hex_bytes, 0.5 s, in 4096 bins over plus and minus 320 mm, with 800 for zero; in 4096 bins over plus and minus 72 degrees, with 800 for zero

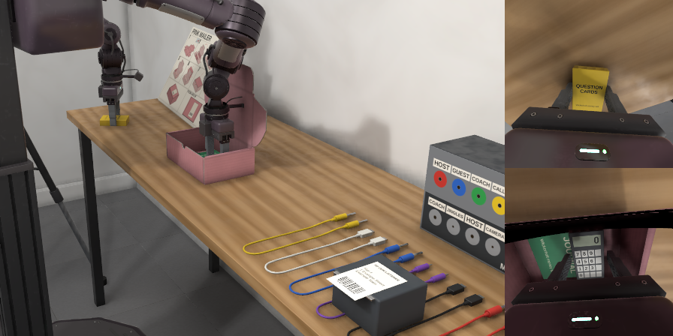R -88 614 1610, 0 100 0, 52 0 -85, 68. L -449 632 2022, 0 100 0, 2 0 -100, 57. Base. Camera 1446, 0 37 93, 100 -1 0

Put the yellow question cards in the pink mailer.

7D98007098067FD7F861483483B6638008008008CD800800800
